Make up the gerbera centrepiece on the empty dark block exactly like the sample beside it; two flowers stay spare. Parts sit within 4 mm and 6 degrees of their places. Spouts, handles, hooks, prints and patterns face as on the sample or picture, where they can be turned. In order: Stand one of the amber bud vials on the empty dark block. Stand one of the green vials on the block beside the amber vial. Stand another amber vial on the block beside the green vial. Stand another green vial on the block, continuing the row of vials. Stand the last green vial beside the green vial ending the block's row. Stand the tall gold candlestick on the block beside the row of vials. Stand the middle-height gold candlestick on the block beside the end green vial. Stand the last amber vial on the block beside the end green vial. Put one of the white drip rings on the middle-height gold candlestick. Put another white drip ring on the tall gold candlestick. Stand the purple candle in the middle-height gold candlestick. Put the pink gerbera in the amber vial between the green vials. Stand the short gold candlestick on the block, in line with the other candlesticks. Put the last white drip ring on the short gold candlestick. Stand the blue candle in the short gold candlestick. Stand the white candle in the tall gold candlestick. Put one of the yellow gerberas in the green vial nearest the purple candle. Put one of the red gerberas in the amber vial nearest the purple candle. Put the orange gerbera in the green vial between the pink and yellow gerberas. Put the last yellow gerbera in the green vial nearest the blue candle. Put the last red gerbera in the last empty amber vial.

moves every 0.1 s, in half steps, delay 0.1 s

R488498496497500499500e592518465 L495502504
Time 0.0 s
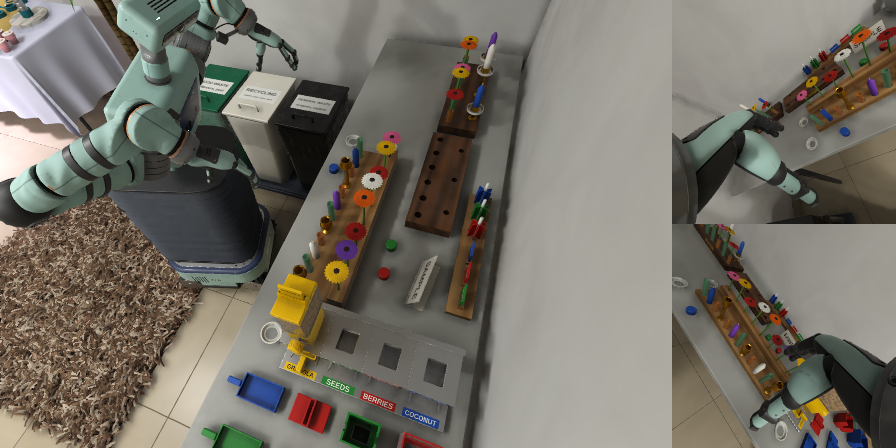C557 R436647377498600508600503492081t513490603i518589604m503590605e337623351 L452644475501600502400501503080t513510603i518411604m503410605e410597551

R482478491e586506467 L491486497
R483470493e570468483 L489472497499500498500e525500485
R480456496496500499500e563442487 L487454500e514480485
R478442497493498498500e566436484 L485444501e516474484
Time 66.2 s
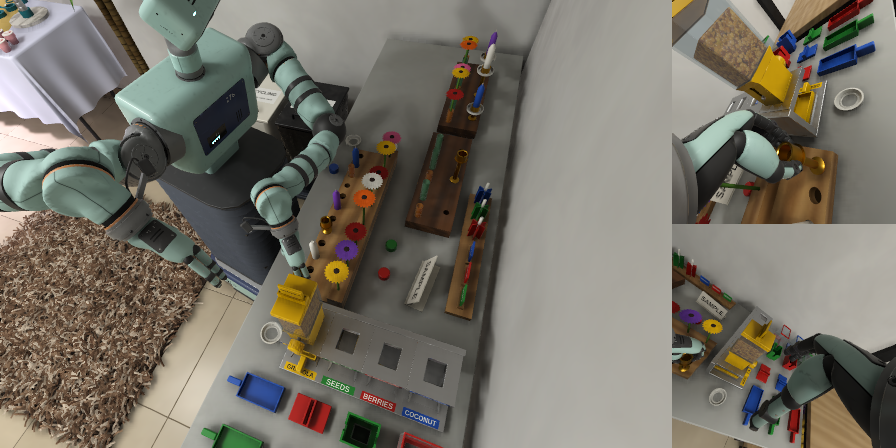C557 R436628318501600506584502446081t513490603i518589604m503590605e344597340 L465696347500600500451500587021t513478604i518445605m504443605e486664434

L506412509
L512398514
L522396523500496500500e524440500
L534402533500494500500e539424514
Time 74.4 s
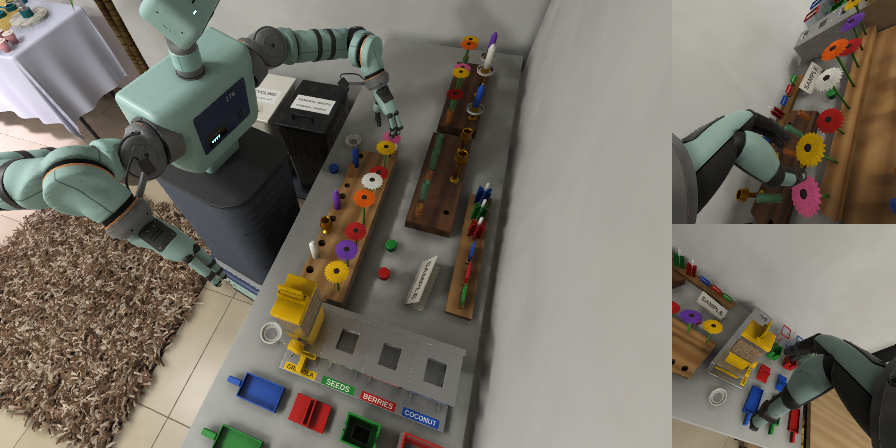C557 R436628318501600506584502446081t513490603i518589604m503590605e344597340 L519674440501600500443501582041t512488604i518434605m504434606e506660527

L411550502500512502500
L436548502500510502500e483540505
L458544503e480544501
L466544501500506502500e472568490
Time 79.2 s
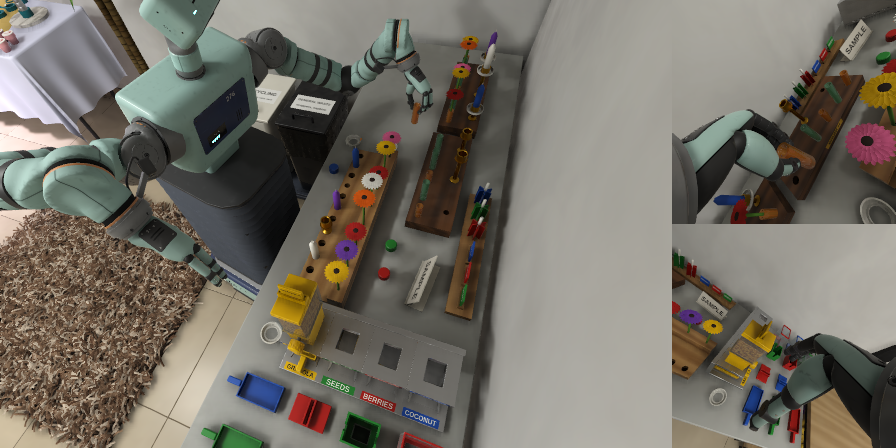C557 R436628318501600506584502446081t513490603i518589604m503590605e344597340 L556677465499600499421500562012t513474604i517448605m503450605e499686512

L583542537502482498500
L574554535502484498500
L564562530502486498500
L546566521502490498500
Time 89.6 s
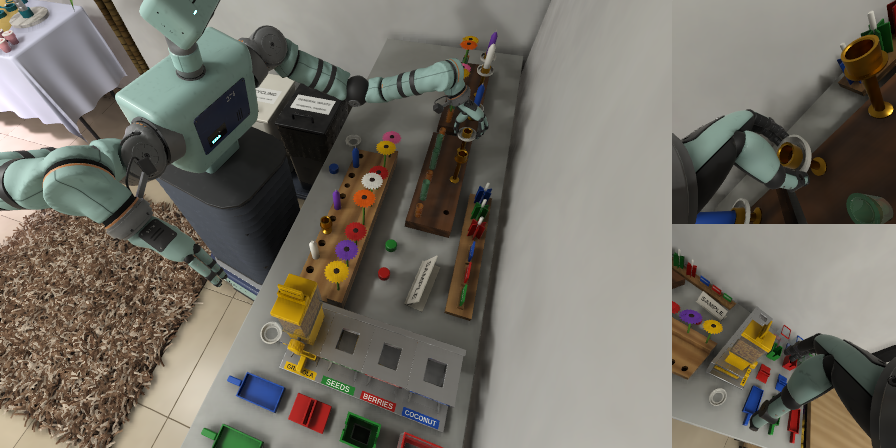C557 R436628318501600506584502446081t513490603i518589604m503590605e344597340 L589698459502600501406501535049t513493604i518431606m503431606e505681495

hold
Lt500493500i500504500m500503500
L498496500t501500500i500501500m500501500
Lt500501500i500499500m500499500
Lt500501500i500498500m500498500
L498496502t500502500i500497500m500497500
Lt500502500i500497500m500497500
Lt500508500i500492500m500491500
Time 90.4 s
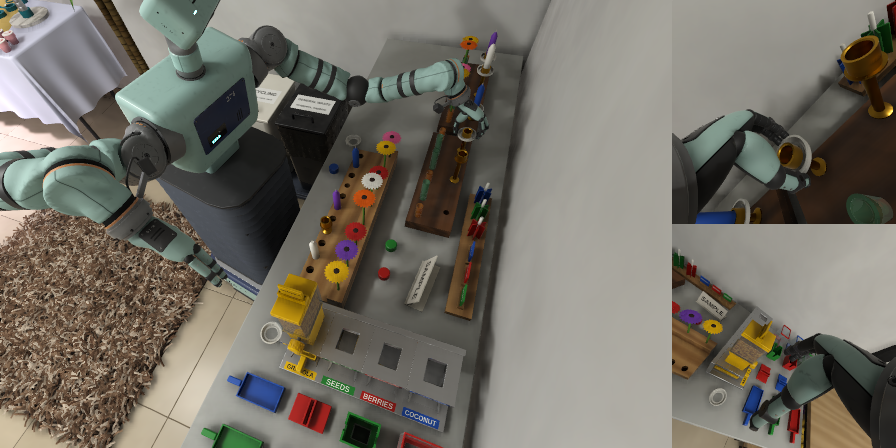C557 R436628318501600506584502446081t513490603i518589604m503590605e344597340 L589698459502600501406501535054t513495604i518428606m503429606e505681495

L498494500t500510500i500489500m500488500
L498482500t500508500
L496466503
L492448503500502500500
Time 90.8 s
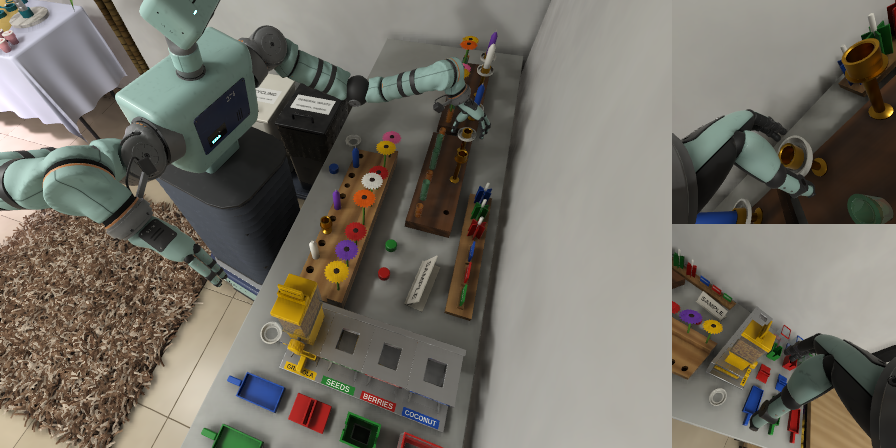C557 R436628318501600506584502446081t513490603i518589604m503590605e344597340 L589696458502600501406501535075t513505604i518417606m503417606e506680495

L483436505500506500500
L459438511500514500500
L434450521500522502500t500499500
L415470526500528502500
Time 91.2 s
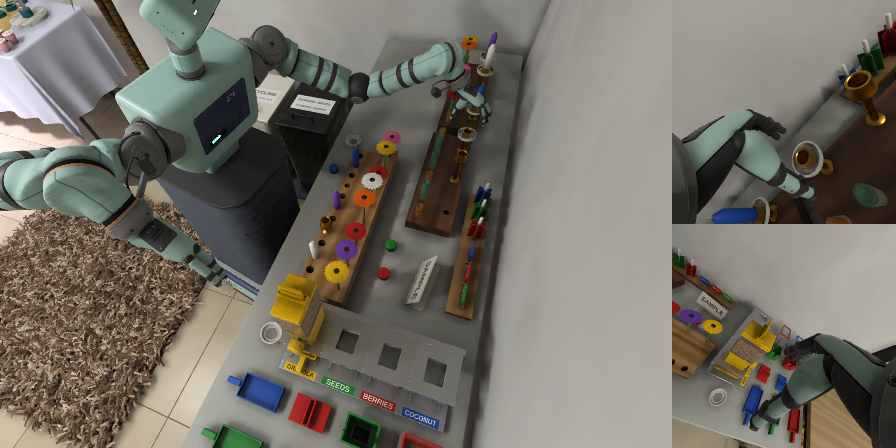C557 R436628318501600506584502446081t513490603i518589604m503590605e344597340 L583684460502600501409501542076t513506604i518417606m503416606e506680497

L403490530500532502500
L398506531500534502500
L398514531500534502500e453542550
L400522530501534504500e451538550
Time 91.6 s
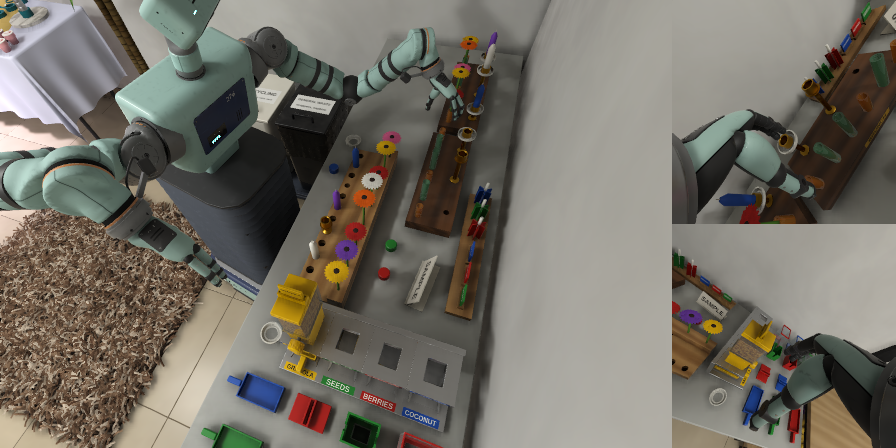C557 R436628318501600506584502446081t513490603i518589604m503590605e344597340 L562683466503600501422502562075t513505605i518417606m503416606e497690508

L401526528501534504500e446534555
L401530528501534504500e442532556
L401532528499534504500e438530553
L401534528499534504500e431528550
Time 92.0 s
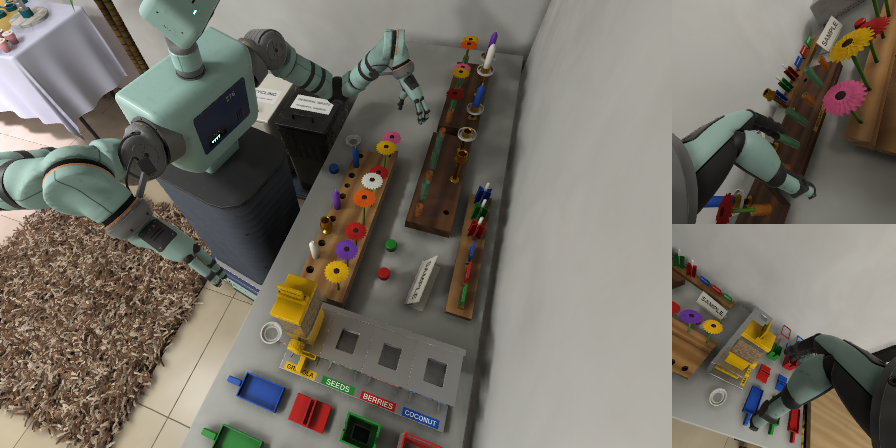C557 R436628318501600506584502446081t513490603i518589604m503590605e344597340 L541689472502600501440501580075t513505605i518417606m503416606e483698519

L403536528501534504500e426526544
L405540527501534504500e423526537
L405544527501532504500e416526530
L409548527499530504500e410526519
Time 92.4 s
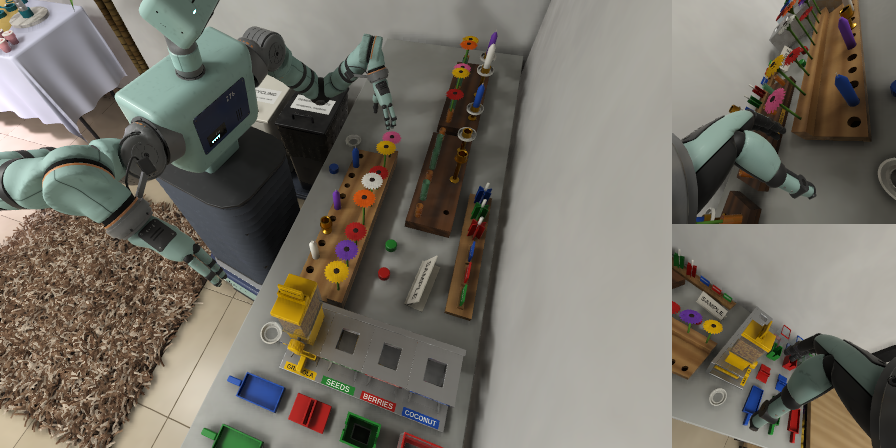C557 R436628318501600506584502446081t513490603i518589604m503590605e344597340 L520697478502600500461500592075t513505605i518417606m503416606e466704527

L415552524499530504500e406526507
L430556519500524502500e414524494
L448554515500518502500e426522482
L467546509500510502500e448518476
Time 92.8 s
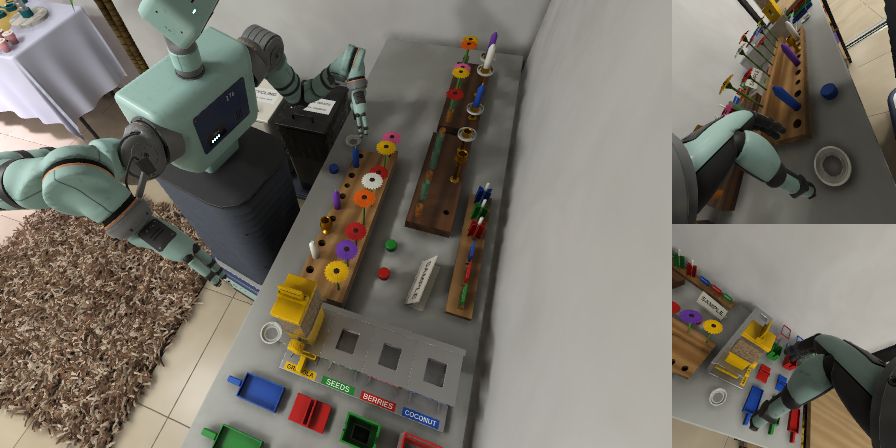C557 R436628318501600506584502446081t513490603i518589604m503590605e344597340 L503710483501600500481500598075t513505605i518417606m503416606e447709525

L485534506500504502500e468512477
L494518503
hold
hold
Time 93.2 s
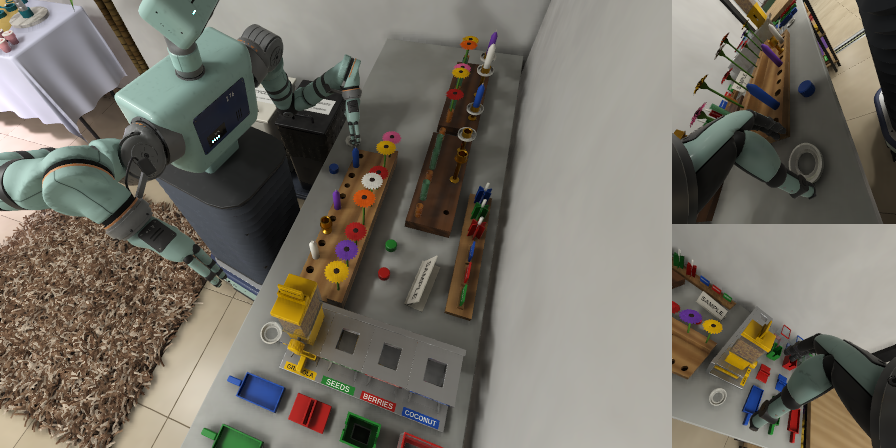C557 R436628318501600506584502446081t513490603i518589604m503590605e344597340 L501715483500600500483500599075t513505605i518417606m503416606e442711522

hold
L501508504500502500500t500494500i500504500m500505500
L501518506t500489500i500510500m500510500
L501520504t499488500i500510500m500511500
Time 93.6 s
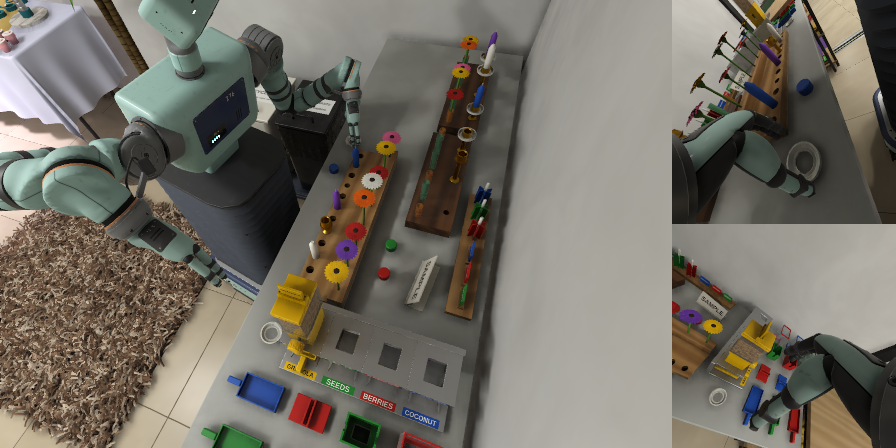C557 R436628318501600506584502446081t513490603i518589604m503590605e344597340 L501718484500600500484500599061t513497605i518424606m503423606e441712521

L501520504t499489500i500509500m500511500
L498520502t500499500i500499500m500500499e487504492
L498518500t500495500i500502500m500502500e488500498
L498510500t500497500m500504500
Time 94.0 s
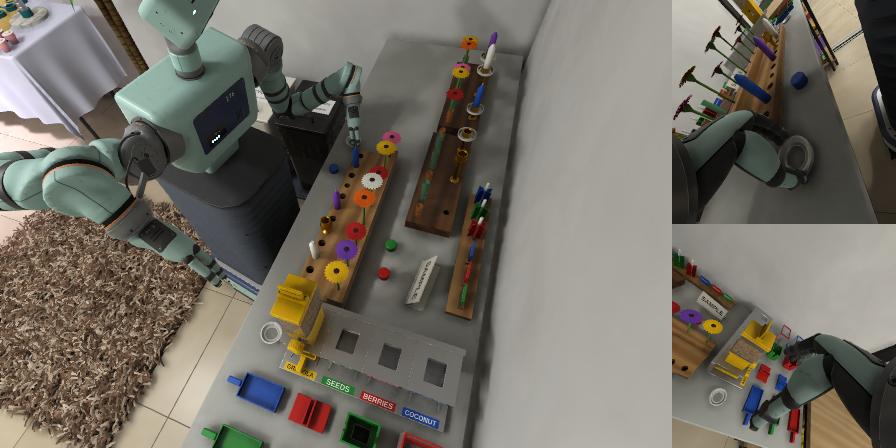C557 R436628318501600506584502446081t513490603i518589604m503590605e344597340 L501723484500600500484500599051t513492605i518427606m503428605e438713519

Lt500501500i500502499m500501500
Lt500497500i500499500
Lt501491499i500501500m500501499
Lt501487499i500505500m500503499
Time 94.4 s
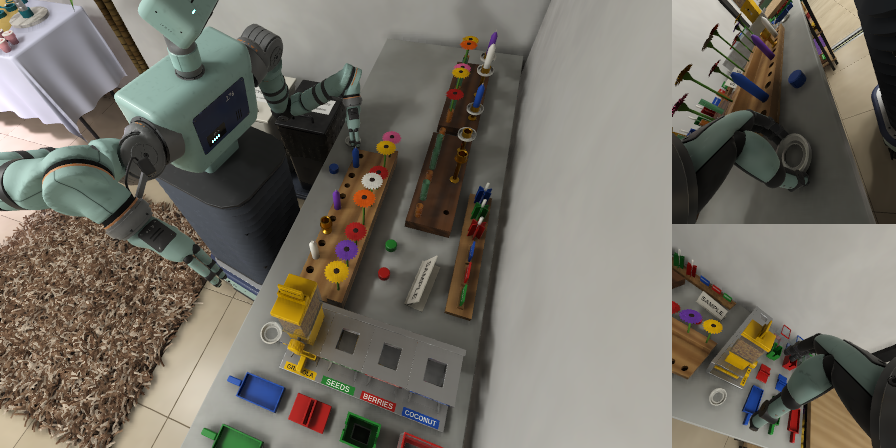C557 R436628318501600506584502446081t513490603i518589604m503590605e344597340 L501723484500600500484500599050t513491605i518427606m503428605e438713518

Lm500504499
Lt500489499i499509500m500507500
L498494502
L500480502t500488499
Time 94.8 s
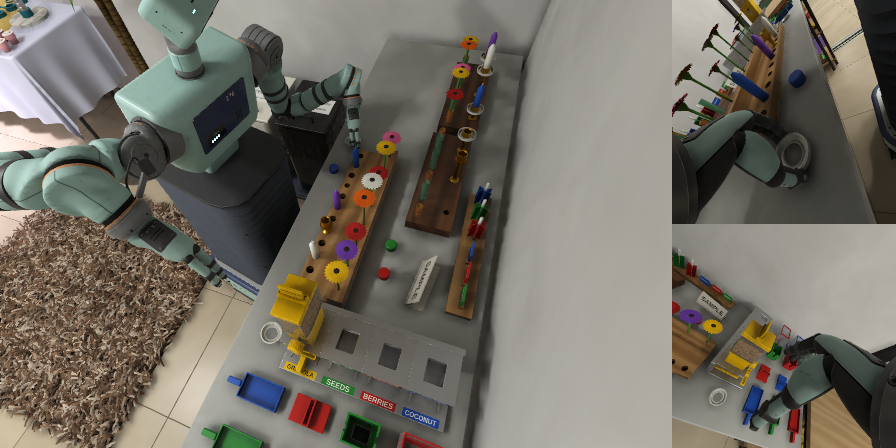C557 R436628318501600506584502446081t513490603i518589604m503590605e344597340 L501722484500600500484500599048t513490605i517428606m503429606e438712519

L502462500m501506499
L506438497500498500500
L513418492500494500500e566470556
L525412482498490500500e584464545
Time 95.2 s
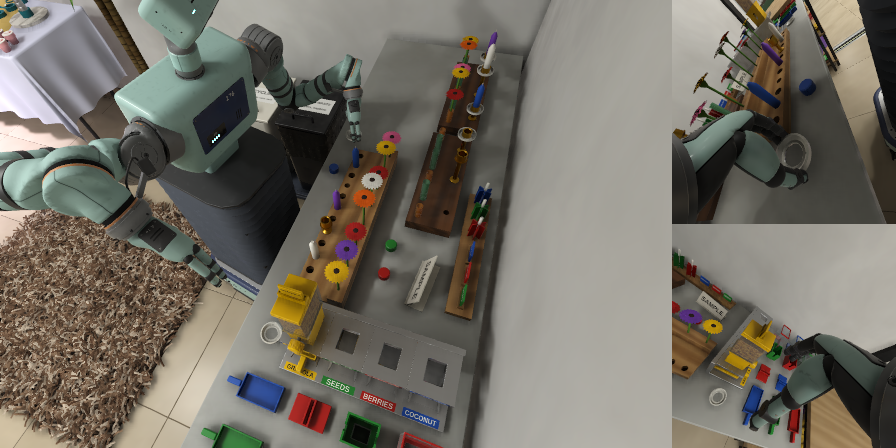C557 R436628318501600506584502446081t513490603i518589604m503590605e344597340 L504708482500600501481499598048t513490605i517429606m503429605e447708529

L538414474498488500500e599458535
L549420466500484500500e604456518
L556428459500480500500e603456500
L564434455498478498500e597458484
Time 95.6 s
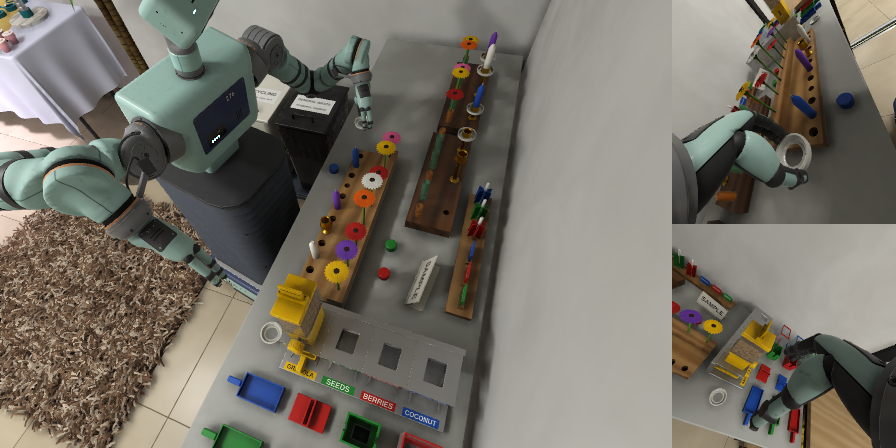C557 R436628318501600506584502446081t513490603i518589604m503590605e344597340 L513693475499600501470499595048t513490605i517429606m503429605e470698534

L567442453498478498500e591460473
L571448450498476498500e585462462
L573454448498476498500e578464453
L574458445500476498500e570466444
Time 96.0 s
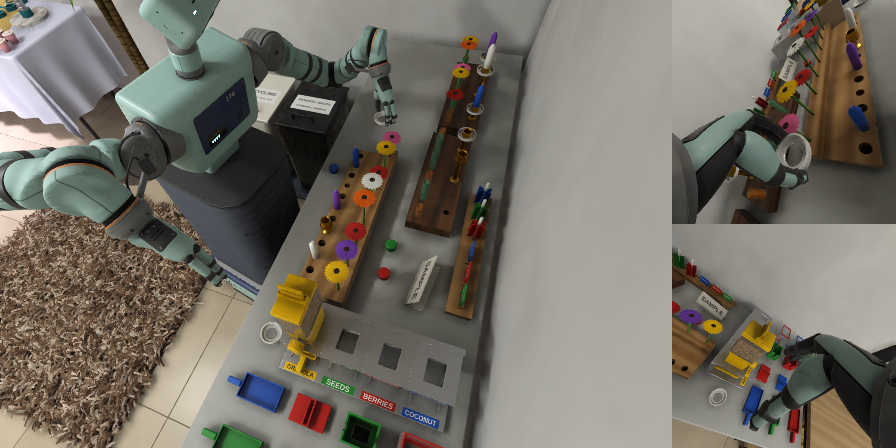C557 R436628318501600506584502446081t513490603i518589604m503590605e344597340 L529682464499600500454499589048t513490605i517429606m503429605e489688527

L576462445500474498500e563468437
L576464445498474498500e556472432
L576468443498474498500e549474425
L578472441500474498500e544474420
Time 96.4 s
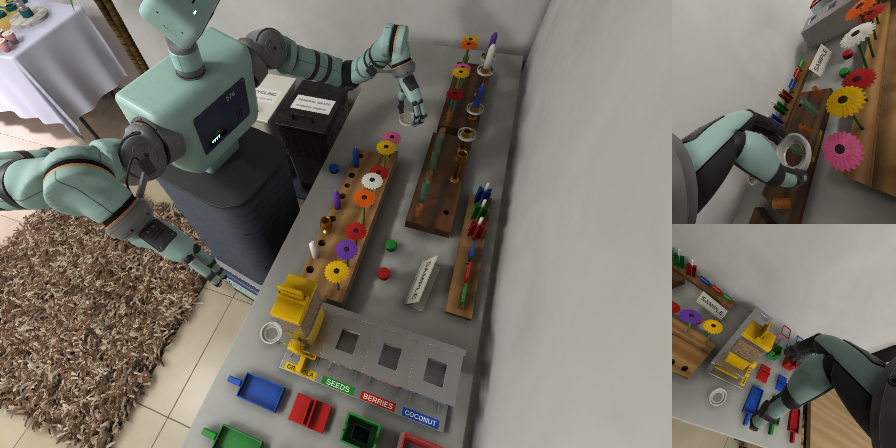C557 R436628318501600506584502446081t513490603i518589604m503590605e344597340 L546675452499600500438499578048t513490605i517429606m503429605e502680513

L578476441500474498500e537474417
L580482443499474496500e531474416
L580488441499474496500e525472417
L578502441500474498500
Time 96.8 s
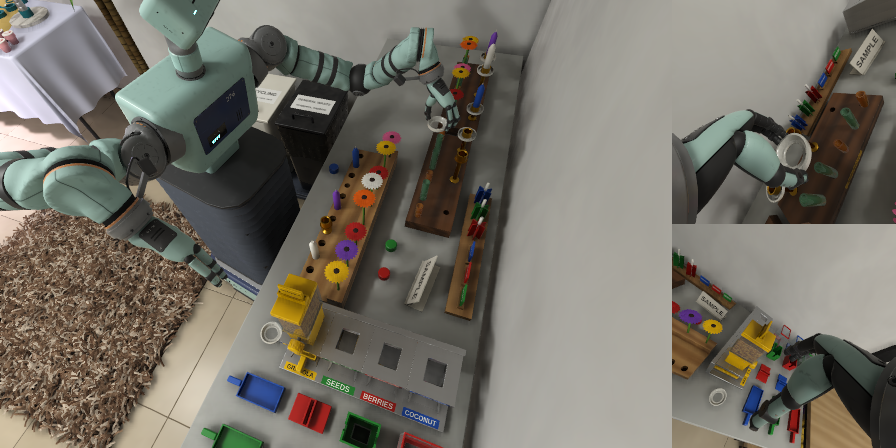C557 R436628318501600506584502446081t513490603i518589604m503590605e344597340 L564671439499600500423499564048t513490605i517429606m503429605e510673496

L572518446500474498500
L554536459499480496500
L536548472499488496500
L518546485
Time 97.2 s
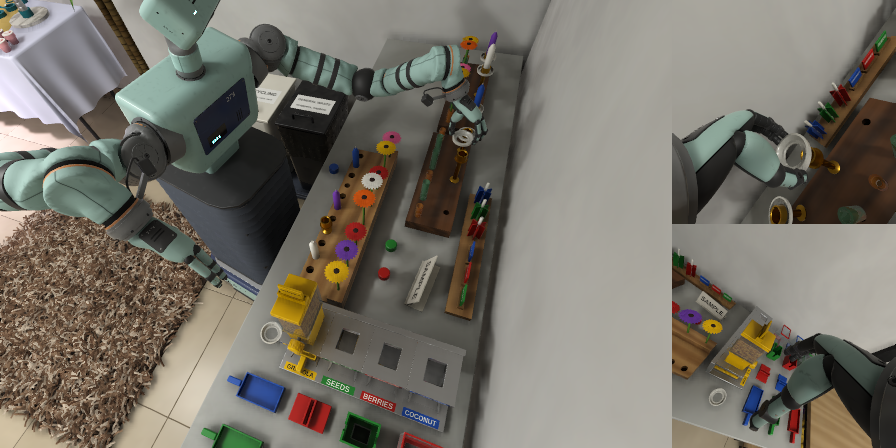C557 R436628318501600506584502446081t513490603i518589604m503590605e344597340 L577678430499600500414499552048t513490605i517429606m503429605e511670486

L503536495
L498520500
hold
hold
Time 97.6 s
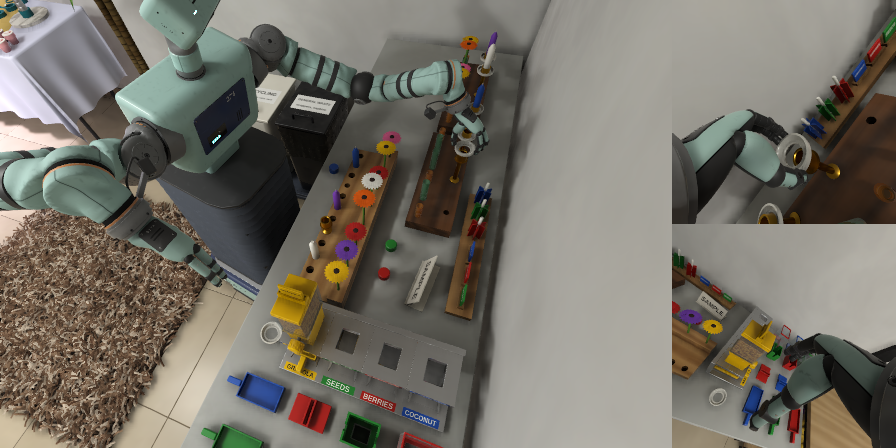C557 R436628318501600506584502446081t513490603i518589604m503590605e344597340 L578683429500600500414500552048t513490605i517429606m503429605e510672486

L498498500
L498500500
L496508503500498498500t499487498i501507499
L494518503
L494522503502500498500
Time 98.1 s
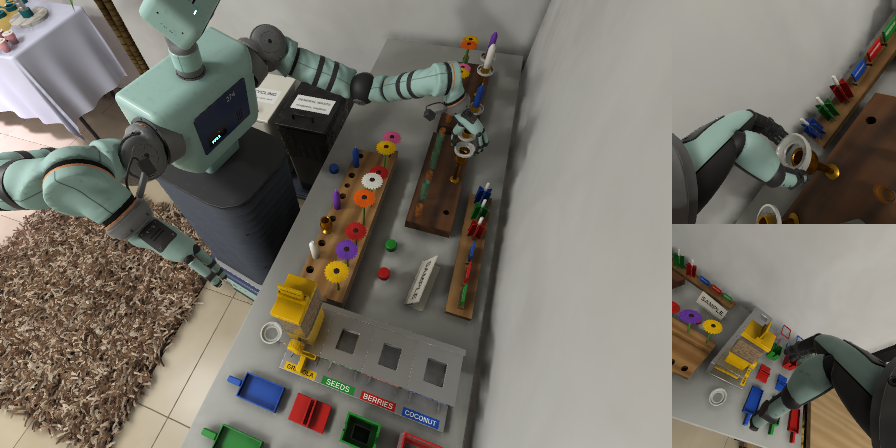C557 R436628318501600506584502446081t513490603i518589604m503590605e344597340 L578684429501600500414501551048t512490605i518429605m503429605e509674486

L496522503
L498522502
L500520502t502487499i499506500
hold
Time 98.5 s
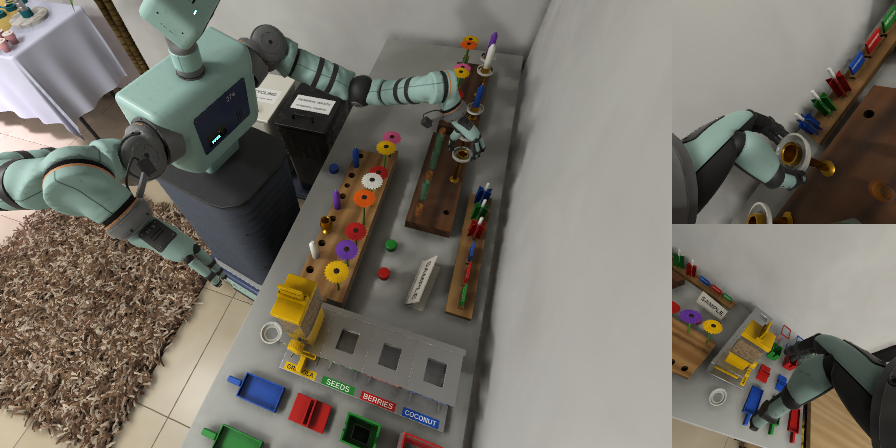C557 R436628318501600506584502446081t513490603i518589604m503590605e344597340 L578690429501600501414501551048t511490604i519429605m504429605e508676487

L498500502
hold
hold
L498496500t501490499i499505500m500504499
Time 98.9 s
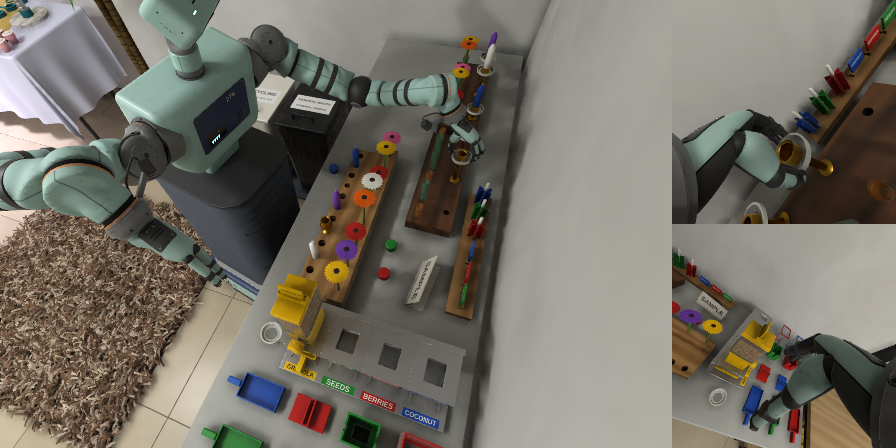C557 R436628318501600506584502446081t513490603i518589604m503590605e344597340 L578691429501600501414501551049t513490604i518428605m503429605e508676487

Lt500497500i500502500m500501500
Lt500501500i500499500m500499500
L498496502t500501500i500499500m500499500
Lt500502500i500498500m500498500
Lt500502500i500497500m500498500
Lt500507500i500495500m500495500
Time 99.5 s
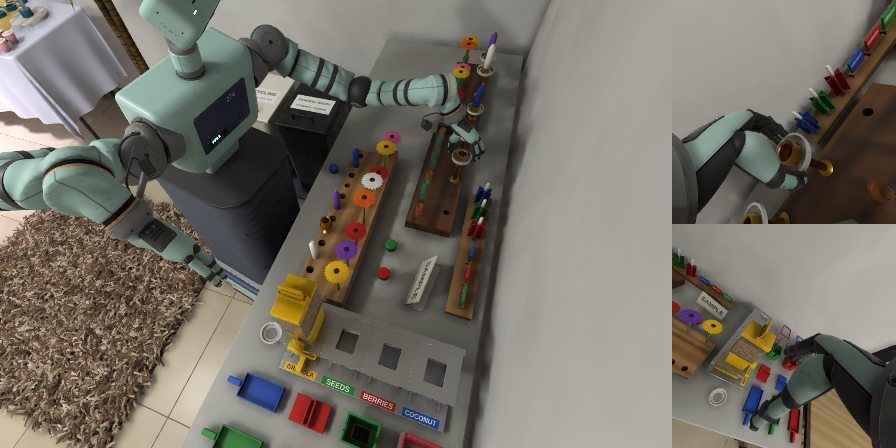C557 R436628318501600506584502446081t513490603i518589604m503590605e344597340 L578691429501600500414501551053t512493604i518426605m503427605e508676487

L498494502t500509500i500494500m500493500
L498482502t500507500m500495500
L496468501
L490452500
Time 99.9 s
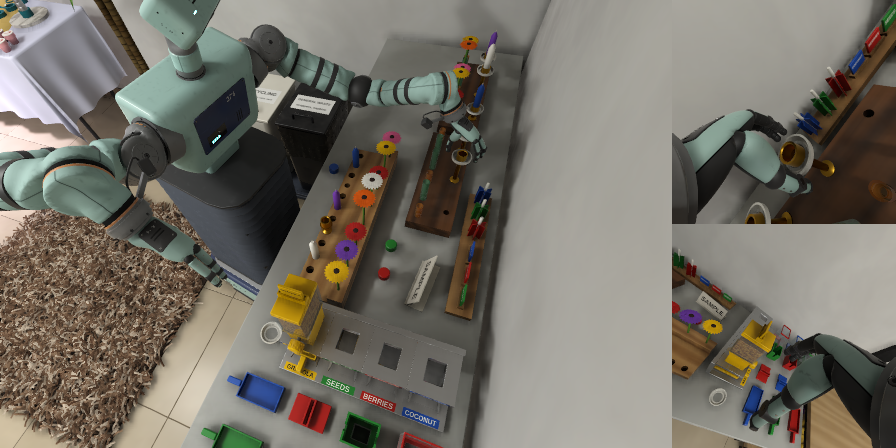C557 R436628318501600506584502446081t513490603i518589604m503590605e344597340 L578688429501600500414501551067t512501605i518420605m503421605e509675487

L477442498500502500500i499500500
L450442492500506502500
L425446486500508502500
L410458482500510500500
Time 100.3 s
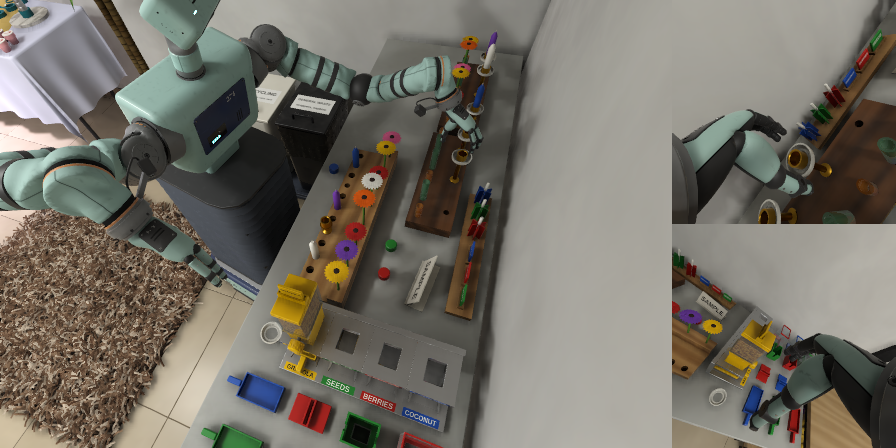C557 R436628318501600506584502446081t513490603i518589604m503590605e344597340 L568676427501600500416501554068t512501604i517420605m503421605e509674486

L404468481500512502500
L399476480498512502500
L398482480500512502500
L398484480501512504500
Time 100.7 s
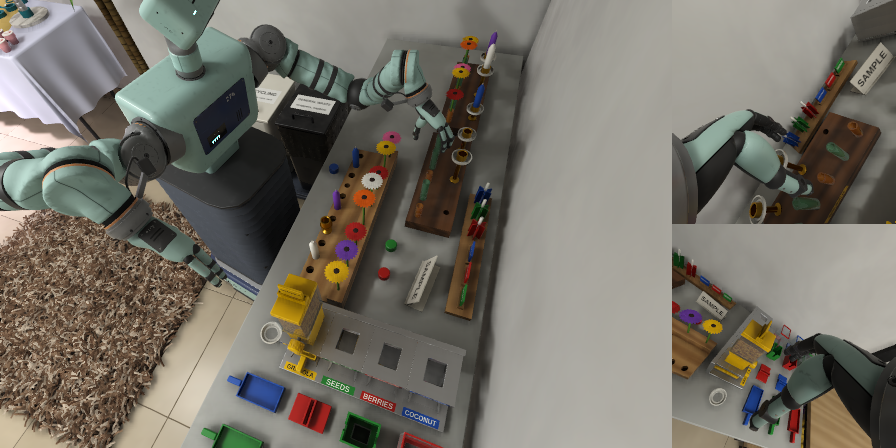C557 R436628318501600506584502446081t513490603i518589604m503590605e344597340 L544670422502600500422501562068t512501604i517420605m503421605e507678486

L398486480501512504500e508490509
L398490480500512502500e515476520
L398494480500512502500e520462521
L398498480499512504500e521460515
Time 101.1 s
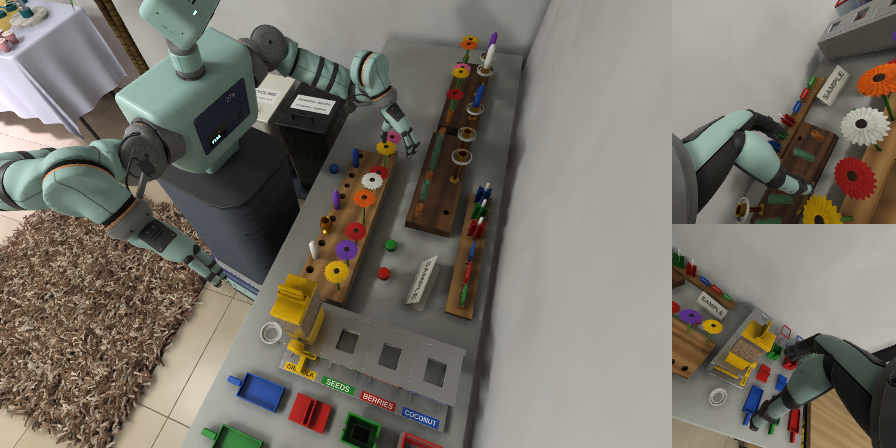C557 R436628318501600506584502446081t513490603i518589604m503590605e344597340 L524668417502600500426501568068t512501604i517420605m503421605e510673489

L398506480499512504500e514470498
L398516480501510504500e505486483
L399524480501510504500e500498474
L408538482501510504500e489518471
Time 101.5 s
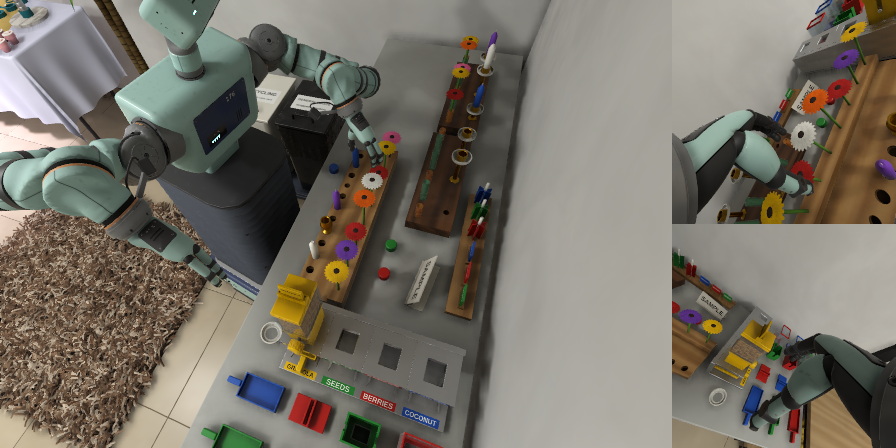C557 R436628318501600506584502446081t513490603i518589604m503590605e344597340 L500673412501600500432501574068t512501604i517420605m503421605e512668487

L419556485498510502500e478542475
L437572488498508502500e461572486
L456584493500506502500e447590500
L475582498e444584515
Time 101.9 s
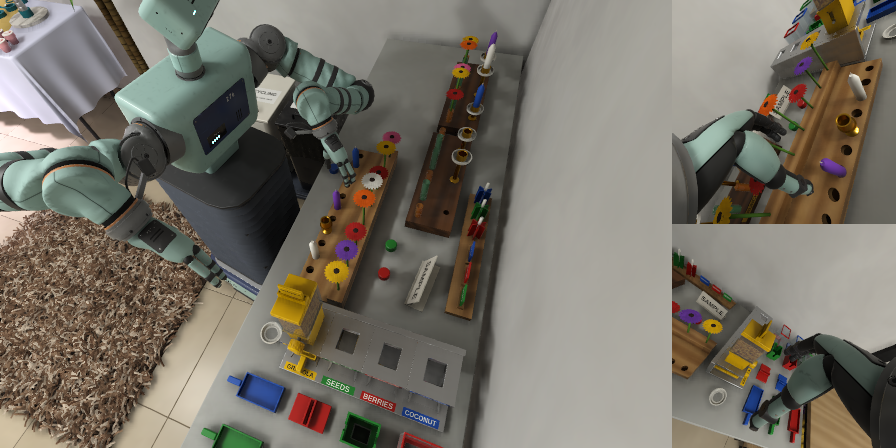C557 R436628318501600506584502446081t513490603i518589604m503590605e344597340 L489688409500600500436500577068t512501604i517420605m503421605e504682484

L490570502e452566526
L498552502
L498536502
L498518502
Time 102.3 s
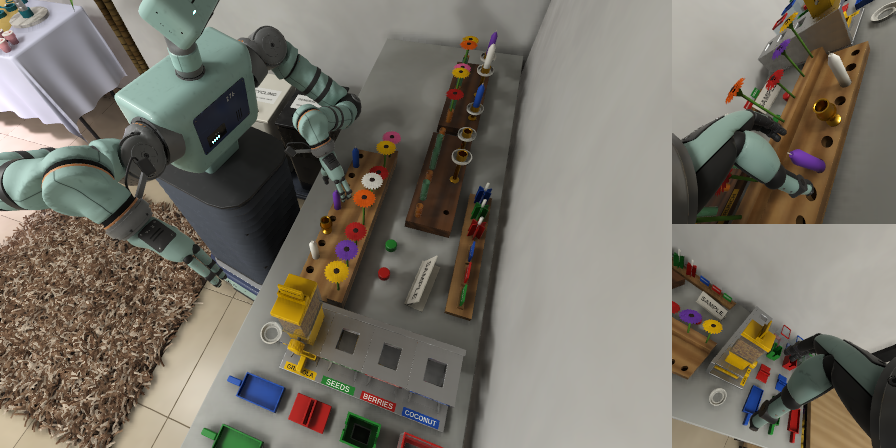C557 R436628318501600506584502446081t513490603i518589604m503590605e344597340 L488700409500600500436500577068t512501604i517420605m503421605e497692488

hold
hold
hold
L500504502t500494500i500505500m500506500
L502514502t500489500i500511500m500511500
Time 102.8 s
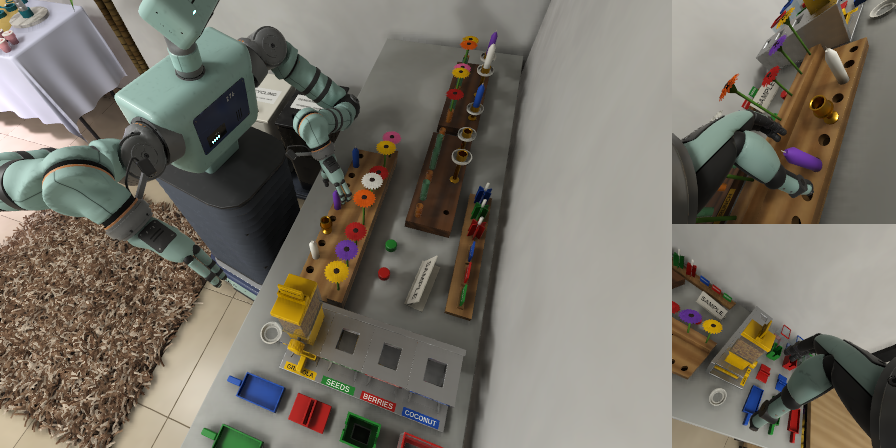C557 R436628318501600506584502446081t513490603i518589604m503590605e344597340 L488701409500600500436500577068t512501604i517420605m503421605e496693489

L502518502t500488500i500512500m500512500
L500518502t500489500i500511500m500512500
L498518502t500489500i500512500m500512500
L498518502t500490500i500512500m500512500
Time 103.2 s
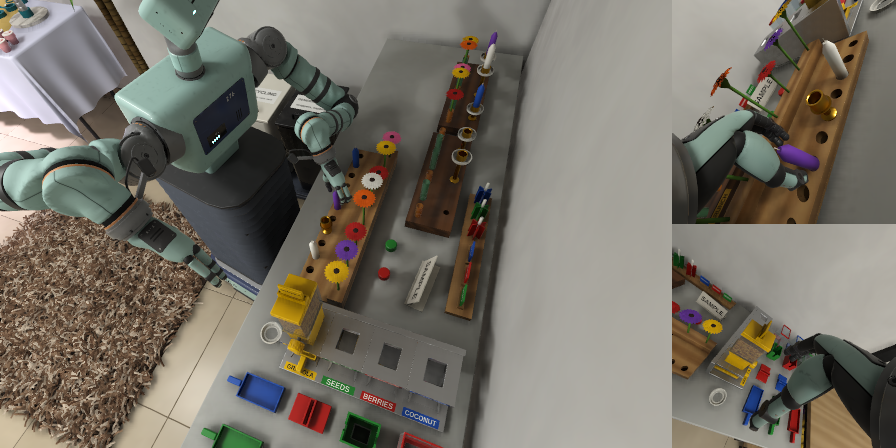C557 R436628318501600506584502446081t513490603i518589604m503590605e344597340 L488707409500600500436500577037t512486605i517436606m503437605e495694491

L498518502t500490500i500513500m500512500
L500516502t500490500i500506500m500506500
L500516502t500491500i500506500m500505500
L498514502t501497499i500504499m500502499
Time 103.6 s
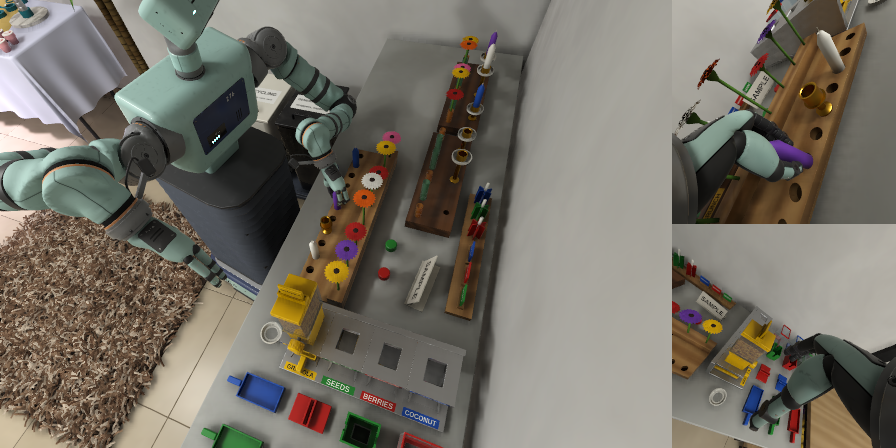C557 R436628318501600506584502446081t513490603i518589604m503590605e344597340 L488710409500600500436500577017t512477605i517446606m503447606e493695493

L498508502t501493497i500509497m500504498
Lt502487495i500511496m500505498
Lm500504499
Lt502486496i499510497m500504499
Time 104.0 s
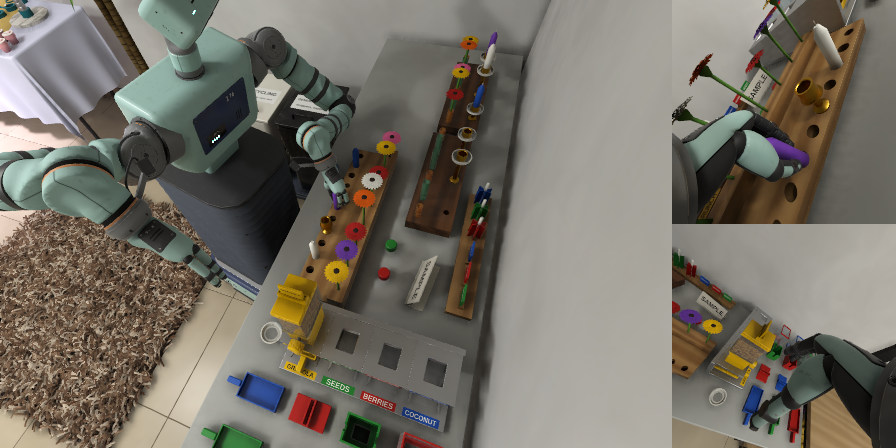C557 R436628318501600506584502446081t513490603i518589604m503590605e344597340 L488712409500600500436500577014t513476604i518449605m503450605e493696494

hold
hold
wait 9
L501486504
L501468504
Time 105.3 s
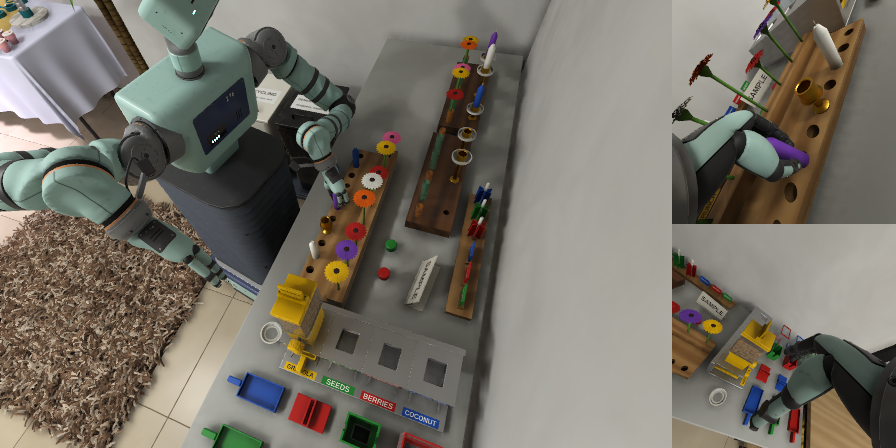C557 R436628318501600506584502446081t513490603i518589604m503590605e344597340 L488710409500600500436500577013t513476604i518449605m503450605e493696493

L500450502
L500436502
L507418507
L516402512500498500500
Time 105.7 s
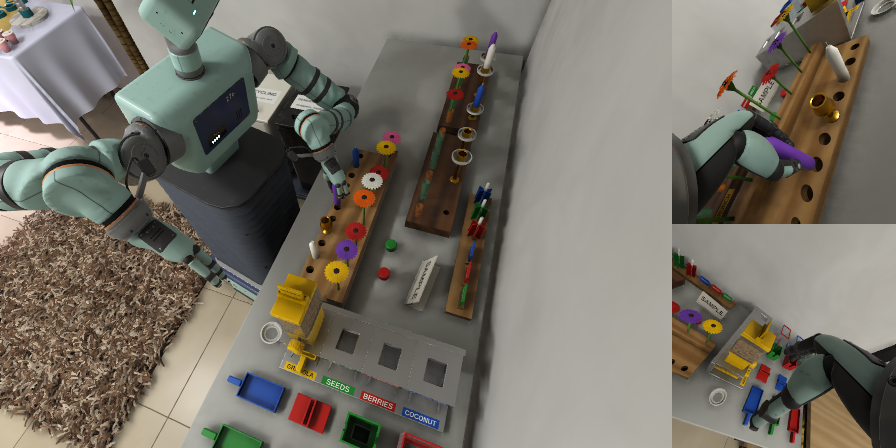C557 R436628318501600506584502446081t513490603i518589604m503590605e344597340 L489695410500600500436500577013t513476604i518449605m503450605e497691488

L529400518500494500500
L542406524500492500500
L558416531500492500500
L569426538500490500500e532444533
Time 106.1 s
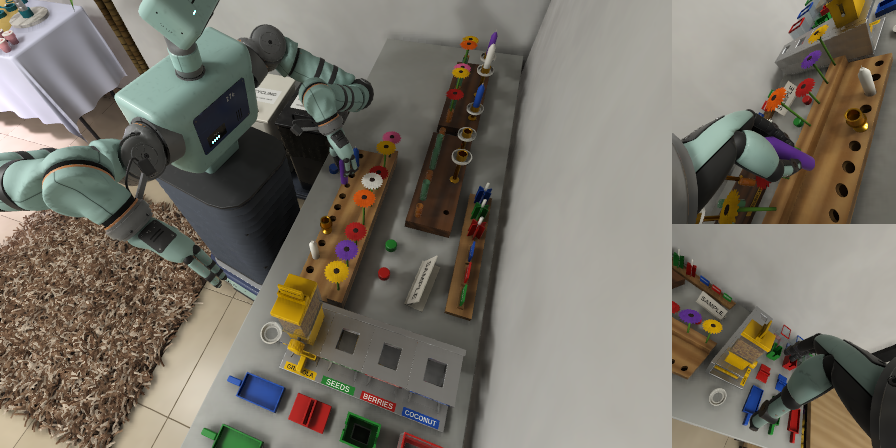C557 R436628318501600506584502446081t513490603i518589604m503590605e344597340 L498678414500600500433500574013t513476604i518449605m503450605e510674488

L575440541500488500500e518464536
L582450544500488500500e510476539
L587460547500488500500e504488538
L590468546500486500500e499498531
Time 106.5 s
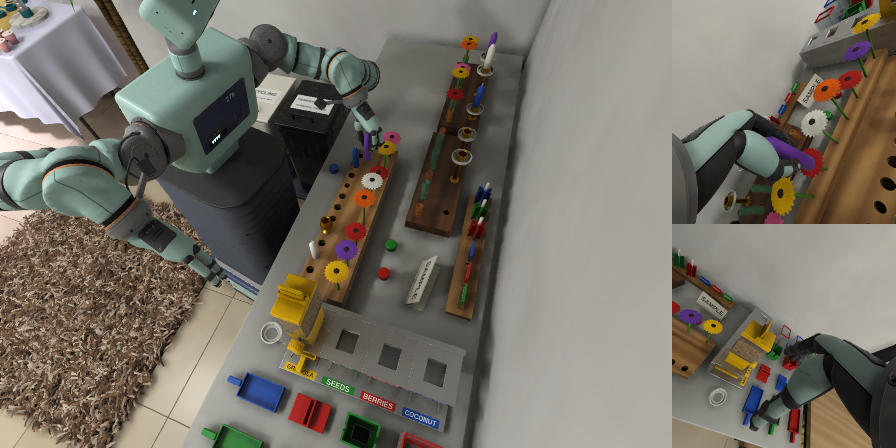C557 R436628318501600506584502446081t513490603i518589604m503590605e344597340 L519666424499600499425500567013t513476604i518449605m503450605e512668497

L593476548502486498500e496504523
L593480548502486498500e495508517
L593486548500484498500t501486496i499511496e493512509
L593490548500484498500e494512501
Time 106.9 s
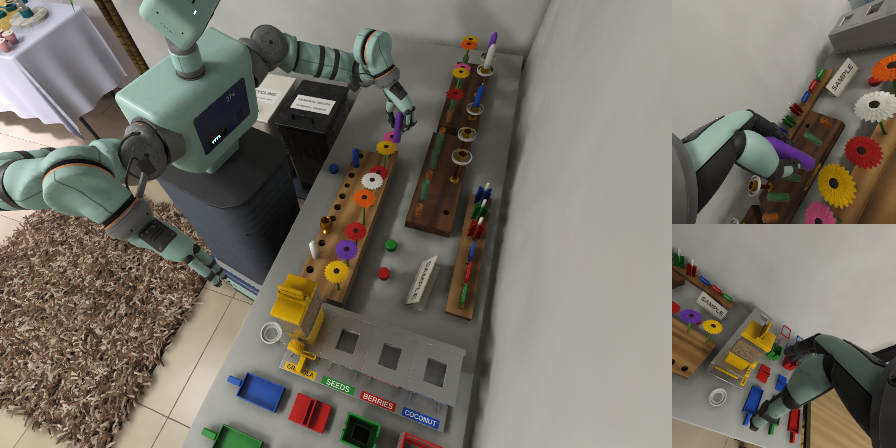C557 R436628318501600506584502446081t513490603i518589604m503590605e344597340 L537662433499600499419500559013t513476604i517449605m503450605e511668501

L593494548502486498500e495512495
L593498548502486498500e498510488
L595500548502484498500e499506484
L595502548502484498500
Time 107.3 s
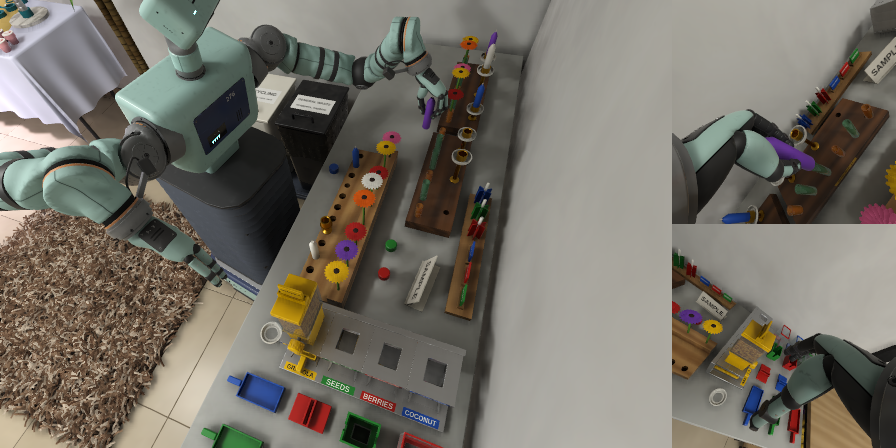C557 R436628318501600506584502446081t513490603i518589604m503590605e344597340 L558662444499600499413499550013t512476604i517449605m503450605e511670500

L593508548502486498500
L590516546502486498500
L588526545501486496500
L582538542501486496500
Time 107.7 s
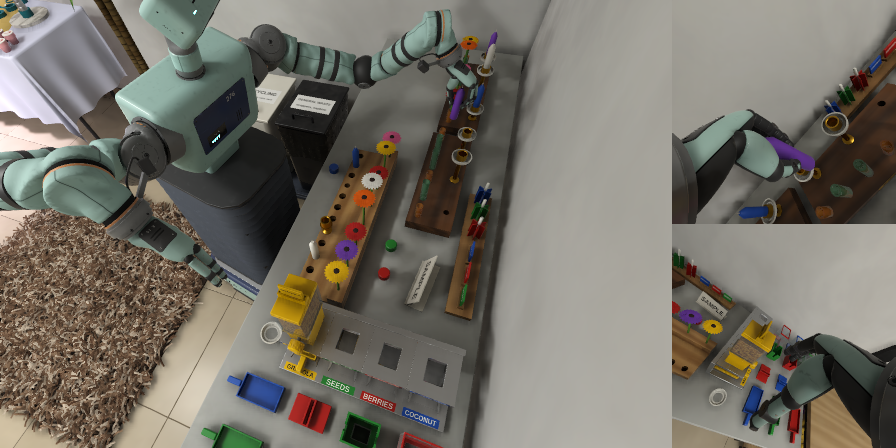C557 R436628318501600506584502446081t513490603i518589604m503590605e344597340 L581667455499600499408499540013t512476604i517449605m503450605e512667499

L564550532502488498500
L544554521502492498500
L522548511
L507536505
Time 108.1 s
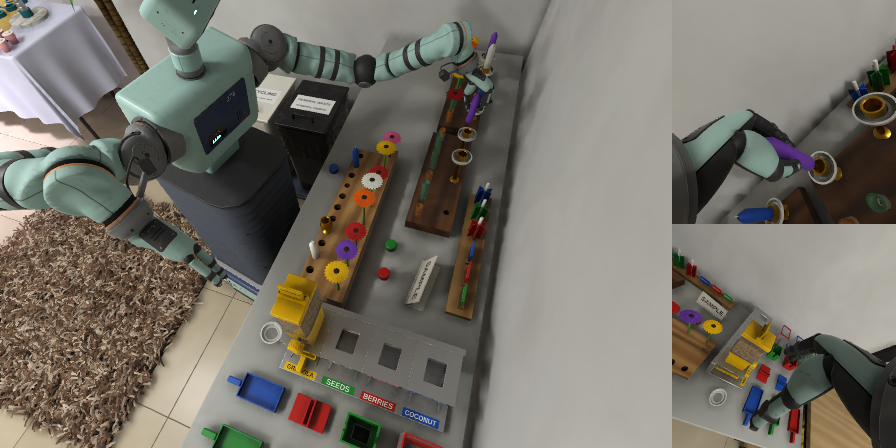C557 R436628318501600506584502446081t513490603i518589604m503590605e344597340 L589677459499600500407499535013t512476604i517449605m503450605e512668499

L500520502
hold
hold
hold
